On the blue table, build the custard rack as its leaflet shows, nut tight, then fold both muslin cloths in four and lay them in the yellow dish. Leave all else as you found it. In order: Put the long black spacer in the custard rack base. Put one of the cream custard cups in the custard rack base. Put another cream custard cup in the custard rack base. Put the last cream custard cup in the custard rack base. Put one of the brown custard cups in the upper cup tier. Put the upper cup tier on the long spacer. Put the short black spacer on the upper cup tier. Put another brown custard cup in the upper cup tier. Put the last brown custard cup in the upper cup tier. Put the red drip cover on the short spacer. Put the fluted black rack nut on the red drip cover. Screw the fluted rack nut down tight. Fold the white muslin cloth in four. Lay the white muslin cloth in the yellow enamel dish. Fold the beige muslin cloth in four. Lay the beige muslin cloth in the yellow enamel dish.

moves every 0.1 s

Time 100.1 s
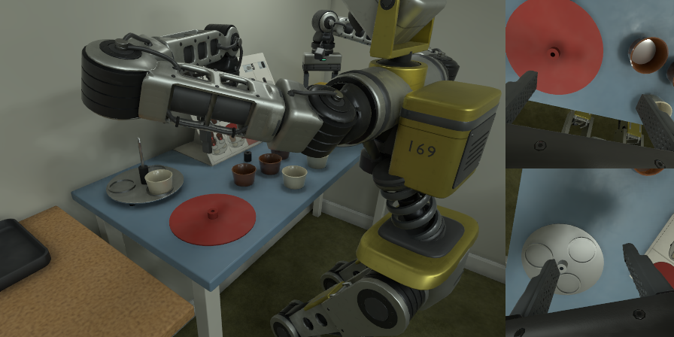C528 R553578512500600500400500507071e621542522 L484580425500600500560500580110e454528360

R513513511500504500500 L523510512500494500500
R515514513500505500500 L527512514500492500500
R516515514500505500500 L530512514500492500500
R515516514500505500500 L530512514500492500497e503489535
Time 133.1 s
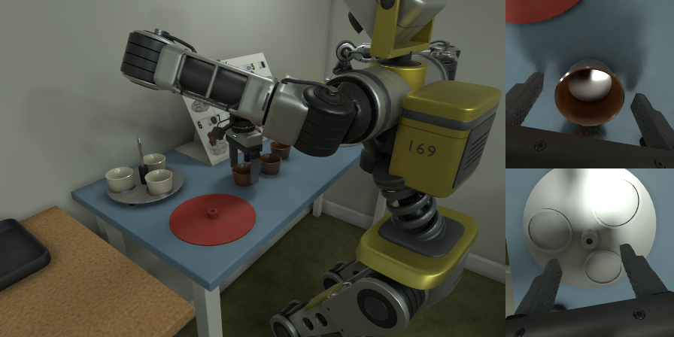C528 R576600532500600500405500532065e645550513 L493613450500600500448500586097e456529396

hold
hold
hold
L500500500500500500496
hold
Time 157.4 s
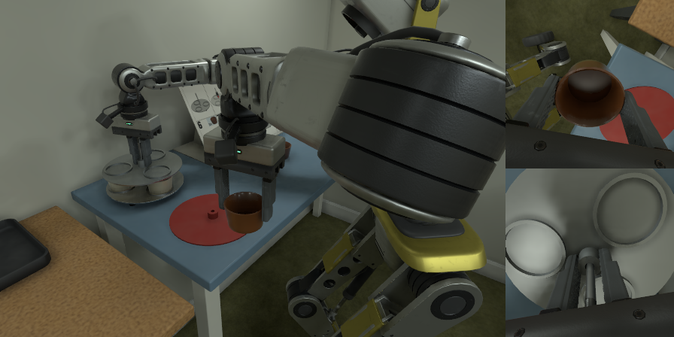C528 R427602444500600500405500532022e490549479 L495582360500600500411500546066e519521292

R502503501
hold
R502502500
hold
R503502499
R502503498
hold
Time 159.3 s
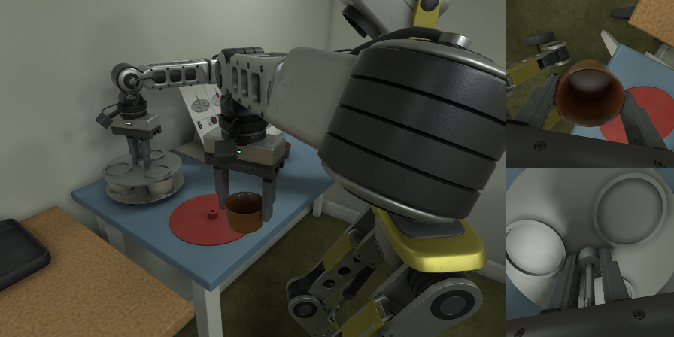C528 R427602444500600500405500532022e490549479 L495582360500600500411500546066e519521292

R502503503
R502503502
R503502502
R504502502
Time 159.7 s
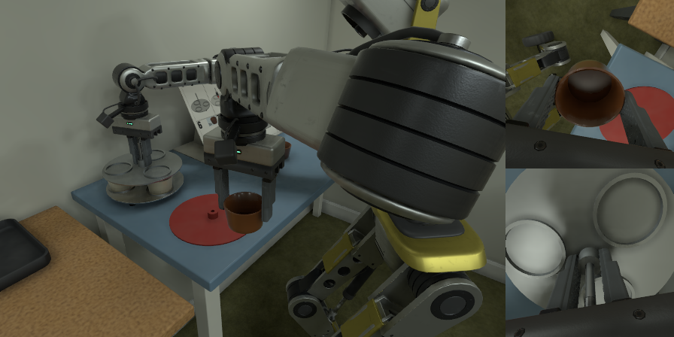C528 R427602444499600500405499532022e491549480 L495582360500600500411500546066e519521292

R504503501
R505502501
R504503500
R502503500
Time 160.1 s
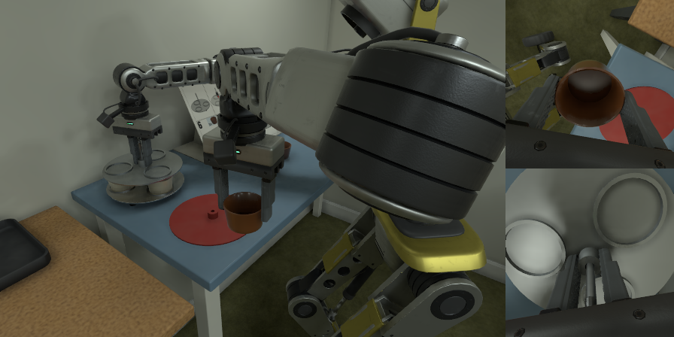C528 R428602444499600500405499532022e491549480 L494582360500600500411500546066e519521292

R500502500
R499503500
R498503500
hold
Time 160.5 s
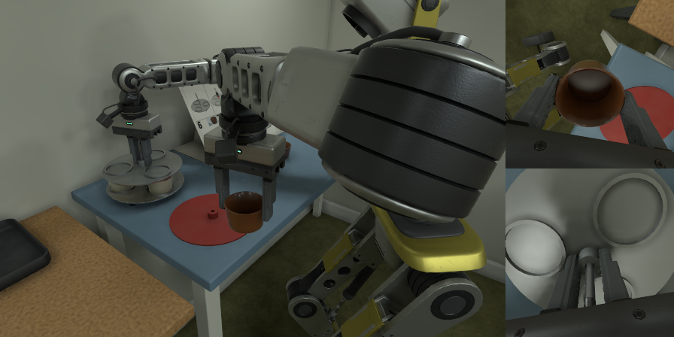C528 R427602444500600500405500532022e490549479 L495581360500600500411500546066e519521292

R499502500
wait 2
R499502499
R499502498
hold
R499502497
R498502496
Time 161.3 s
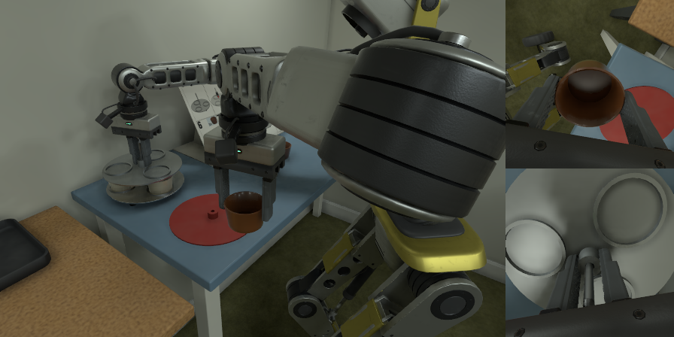C528 R427602444500600500405500532022e490549479 L495581360500600500411500546066e519521292

R497502495
R496502495
R499500500500500500500
R500500500
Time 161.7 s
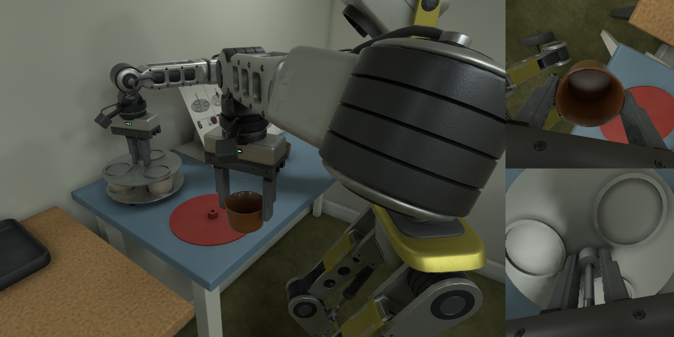C528 R427602444501600501405501532022e490549478 L495582360500600500411500546066e519521292

hold
hold
hold
R499501499500500500528
hold
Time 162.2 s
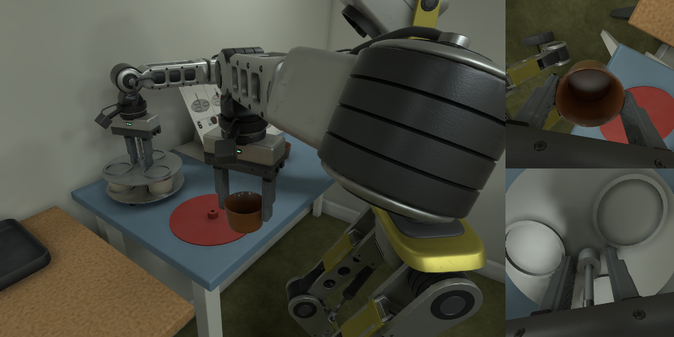C528 R428602444502600501405501532045e490549478 L495581360500600500411500546066e519521292

hold
hold
hold
R498500500500500501500
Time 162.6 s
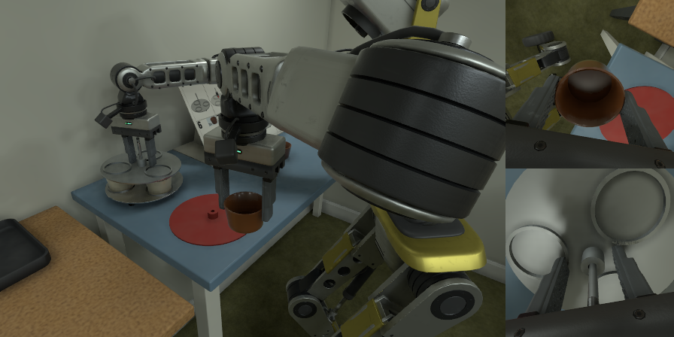C528 R427601444500600501405500532050e490549478 L495581360500600500411500546066e519521292

hold
hold
hold
hold
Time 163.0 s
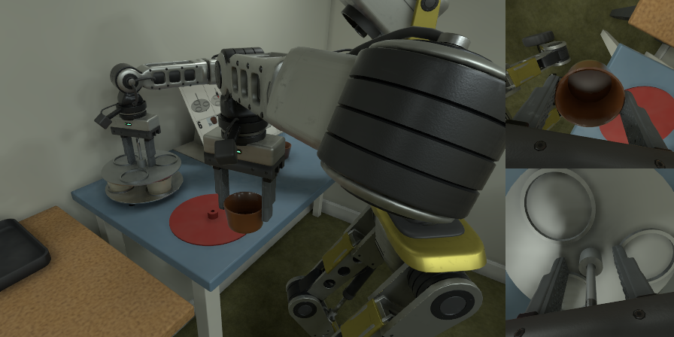C528 R427602444500600501405500532050e490549478 L495582360500600500411500546066e519521292

R501491500
R501481500
R501471500
R501466500
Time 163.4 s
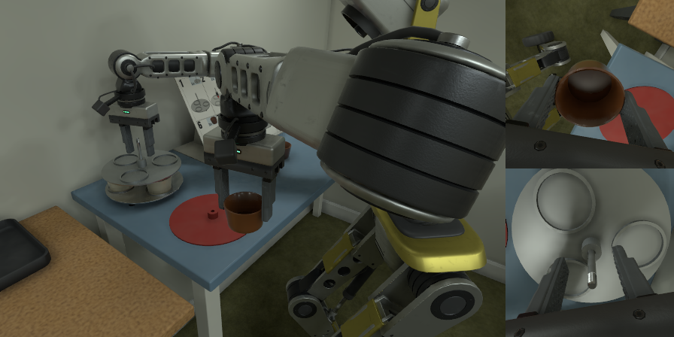C528 R427592444500600501405500532050e490545478 L495582360500600500411500546066e519521292

R500464501
R502465501499499500500
R510470501499498500500
R518476503500496500505
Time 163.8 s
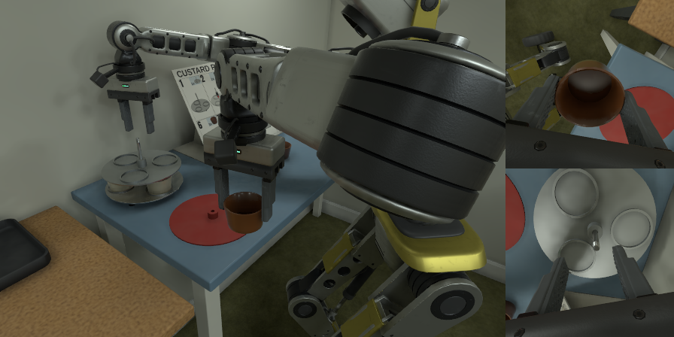C528 R430578445500600500405500530050e491538479 L495582360500600500411500546066e519521292

R527487505500494500500
R533496506500493500503
R536501507500492500500
R536502506500492499503
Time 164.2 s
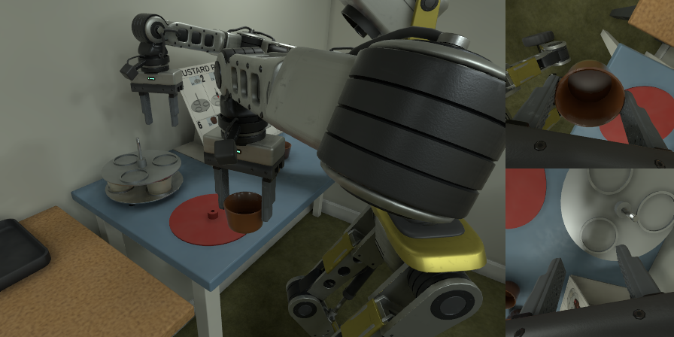C528 R445576447499600500402499519060e496538492 L495582360500600500411500546066e519521292

R536503505500492499500
R536503506500492499500
R535503509500493499500
R533505512500493499503
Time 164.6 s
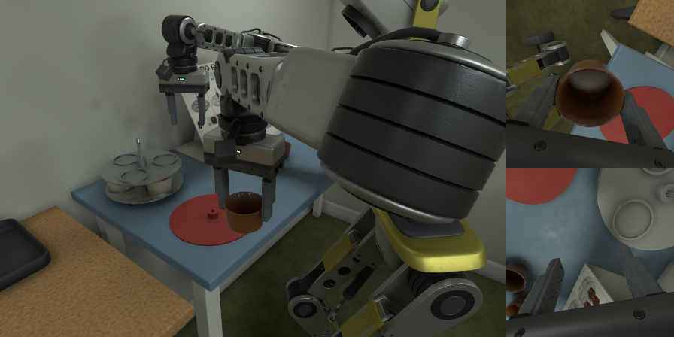C528 R460577450499600500400499508063e503540503 L495582360500600500411500546066e519521292

R530508517500493499500
R527510521500494499500
R525511524500495500500
R524511524500495500500
